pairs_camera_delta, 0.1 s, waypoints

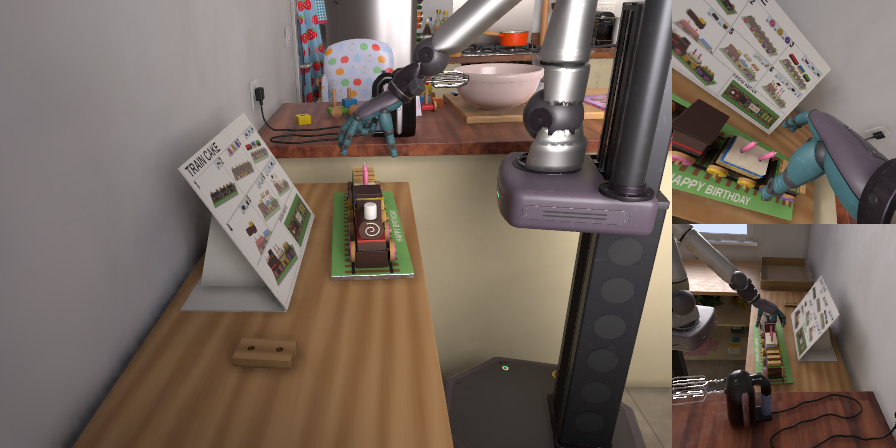R 73 -165 1143, -4 87 48, -99 -8 7, 96, tips 15 -10 124, 24 102 125, 7 104 125, -9 40 66, -21 39 60. Base. Camera 494, -4 -91 -40

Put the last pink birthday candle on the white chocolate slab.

position x=-3 y=+1 z=-12 rotation rx=+1.9 ry=+1.0 rz=-0.1 thumb thumb_x=+0 thumb_y=+0 thumb_z=+0 index index_x=+0 index_y=+2 index_z=+0 middle middle_x=+0 middle_y=+1 middle_z=+0 ring ring_x=+0 ring_y=+0 ring_z=+0 little little_x=+0 little_y=+0 little_z=+0 | base forward=+0 left=+0 turn_left=+0.0
